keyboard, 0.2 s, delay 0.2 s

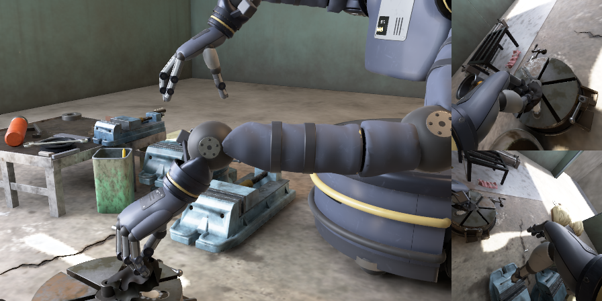R -62 159 931, 0 100 0, -98 0 -21, 96, tips 15 -12 123, 21 106 124, 4 106 125, -13 107 122, -28 104 102. L -130 377 645, -3 99 11, 95 0 30, 0, tips 18 -51 120, 24 -57 126, 4 -50 123, -12 -50 122, -27 -51 110. Camera 553, 0 29 96, 100 0 0

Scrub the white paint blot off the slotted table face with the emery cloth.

L> a1 f14
